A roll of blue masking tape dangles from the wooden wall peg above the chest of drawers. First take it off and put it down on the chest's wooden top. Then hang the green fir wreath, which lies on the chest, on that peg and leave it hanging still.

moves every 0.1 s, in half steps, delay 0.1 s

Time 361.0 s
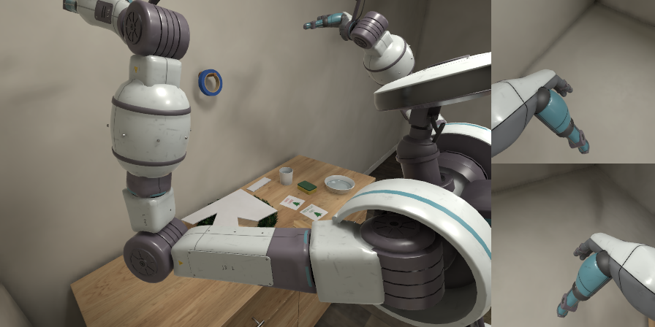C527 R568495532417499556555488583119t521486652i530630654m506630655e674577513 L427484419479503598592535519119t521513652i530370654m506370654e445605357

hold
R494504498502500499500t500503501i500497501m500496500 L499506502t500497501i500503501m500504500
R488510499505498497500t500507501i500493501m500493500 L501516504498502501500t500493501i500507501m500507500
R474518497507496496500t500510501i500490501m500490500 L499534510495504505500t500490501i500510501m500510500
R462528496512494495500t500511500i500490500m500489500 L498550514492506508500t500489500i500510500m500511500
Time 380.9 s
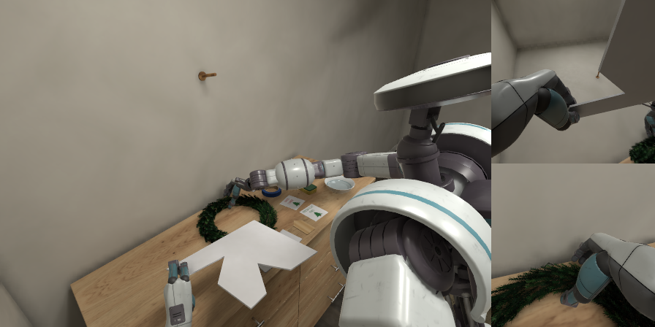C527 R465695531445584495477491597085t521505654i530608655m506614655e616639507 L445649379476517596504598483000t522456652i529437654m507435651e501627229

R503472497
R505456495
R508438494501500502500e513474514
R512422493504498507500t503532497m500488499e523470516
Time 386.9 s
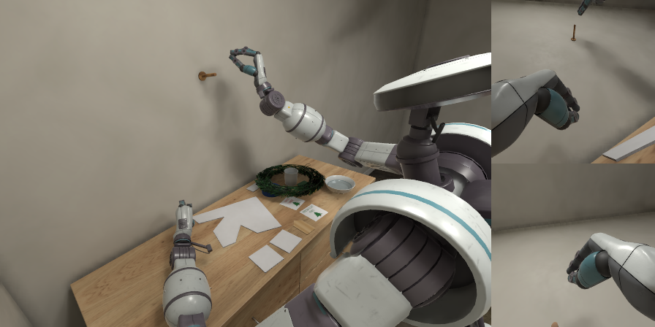C527 R487519533412463530546416530000t520551653i531565655m506565654e616626512 L425669479482533593506594468000t521452651i530438654m506437653e471669314

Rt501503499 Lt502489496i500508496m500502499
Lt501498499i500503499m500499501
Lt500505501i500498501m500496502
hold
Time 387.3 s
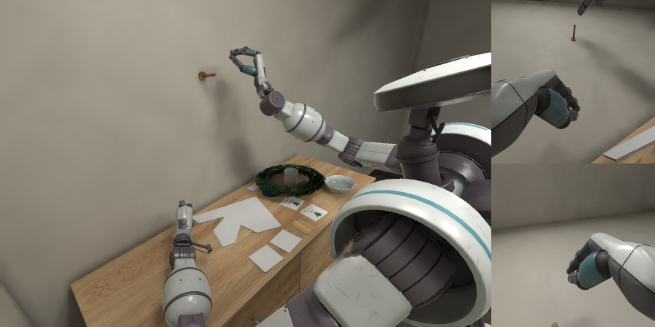C527 R487519533412463530546416530000t521551652i530565655m506566654e616626512 L425669479482533593506594468000t521450651i531437654m506438653e471669314

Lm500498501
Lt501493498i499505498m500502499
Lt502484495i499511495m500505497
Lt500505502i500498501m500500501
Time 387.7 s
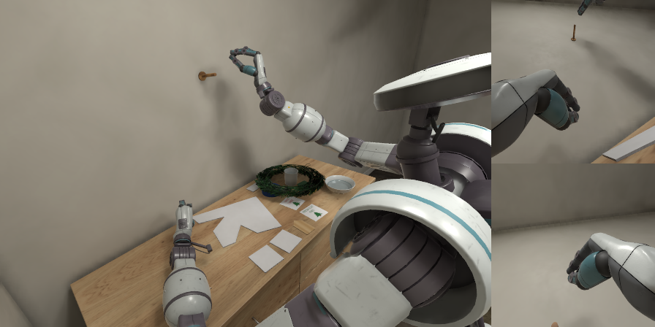C527 R487519533412463530546416530000t521551652i530565655m506566654e616626512 L425669479482533593506594468000t521453651i531437654m506436654e471669314

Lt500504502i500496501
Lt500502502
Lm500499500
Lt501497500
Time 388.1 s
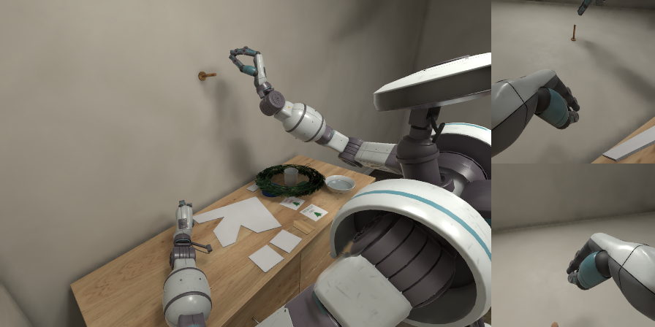C527 R487519533412463530546416530000t521551652i530565655m506566654e616626512 L425669479482533593506594468000t520454653i531435655m506436655e471669314

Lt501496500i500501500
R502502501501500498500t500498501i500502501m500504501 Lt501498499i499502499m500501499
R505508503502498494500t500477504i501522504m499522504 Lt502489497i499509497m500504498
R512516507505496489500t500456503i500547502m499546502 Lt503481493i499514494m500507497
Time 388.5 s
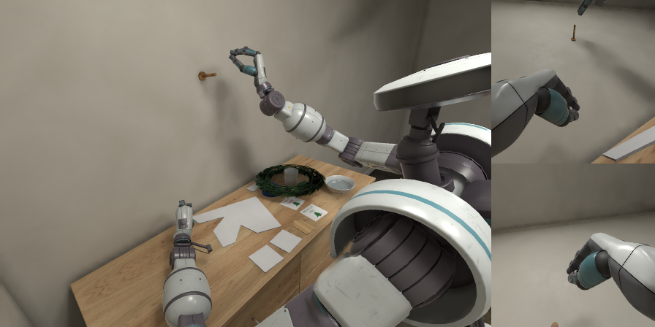C527 R487519533412463530545416530000t521551652i530566655m506566654e617626512 L425669479482533593506594468000t521451653i530435655m506436654e471669314

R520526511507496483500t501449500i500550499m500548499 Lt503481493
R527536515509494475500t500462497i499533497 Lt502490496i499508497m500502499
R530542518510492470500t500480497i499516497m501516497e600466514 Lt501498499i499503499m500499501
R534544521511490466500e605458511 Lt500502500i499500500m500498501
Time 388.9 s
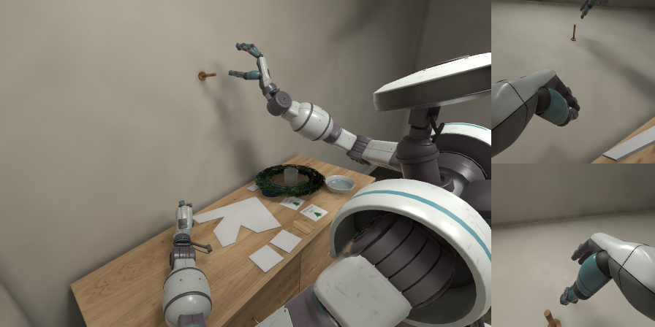C527 R491526535406476525530409527102t521497654i530620656m506619655e634622515 L425669479482533593506594468000t521448652i531436654m506439653e471669314

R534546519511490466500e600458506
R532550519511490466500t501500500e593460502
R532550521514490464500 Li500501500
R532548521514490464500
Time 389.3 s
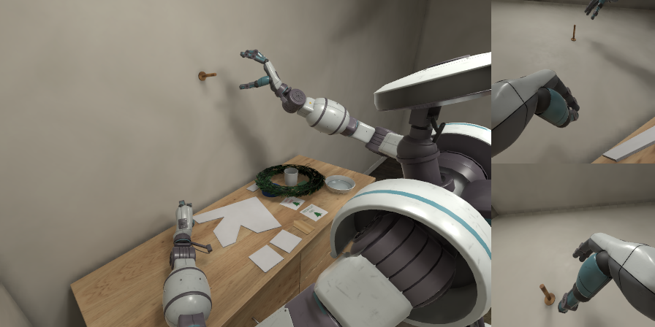C527 R498538539401498517505402520110t521492653i530623655m506623654e654615515 L425669479482533593506594468000t520451652i530436655m506437654e471669314

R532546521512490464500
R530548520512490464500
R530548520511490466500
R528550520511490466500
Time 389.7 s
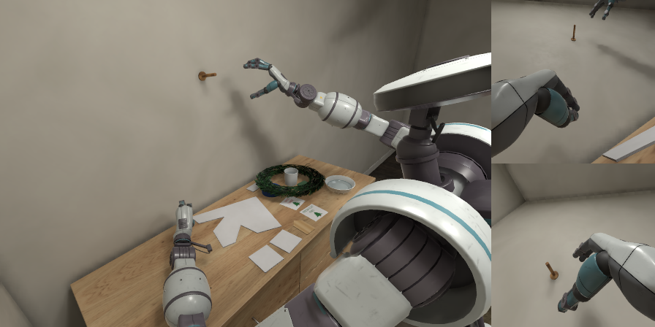C527 R504548543403520511481402511110t522493653i530623655m506623654e663609514 L425669479482533593506594468000t520451652i530436655m506437654e471669314

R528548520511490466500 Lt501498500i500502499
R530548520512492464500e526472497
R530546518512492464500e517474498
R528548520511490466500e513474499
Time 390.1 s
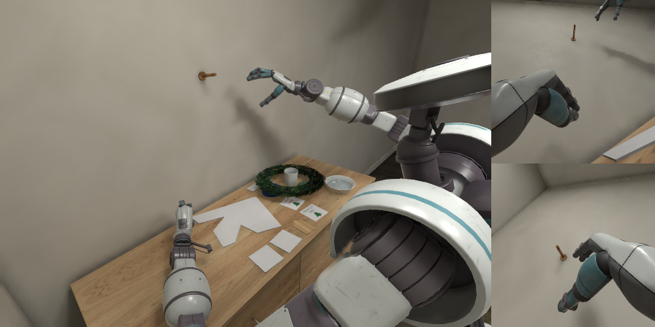C527 R511560547410543508457410500110t522493653i530623655m506623654e670604513 L425669479482533593506594468000t520451653i530436654m506437654e471669314

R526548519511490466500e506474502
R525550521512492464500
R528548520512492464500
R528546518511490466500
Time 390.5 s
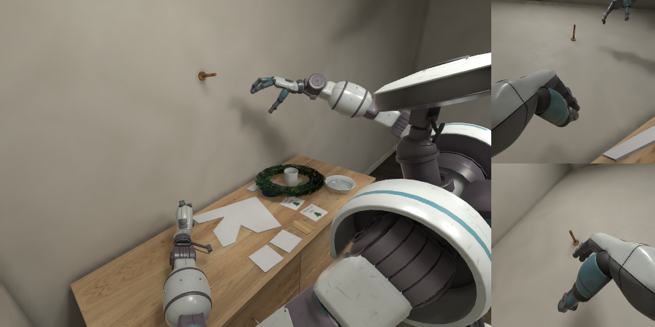C527 R517572551424564507435424489110t522493653i530623655m506623654e672599513 L425669479482533593506594468000t520451653i530436654m506437654e471669314

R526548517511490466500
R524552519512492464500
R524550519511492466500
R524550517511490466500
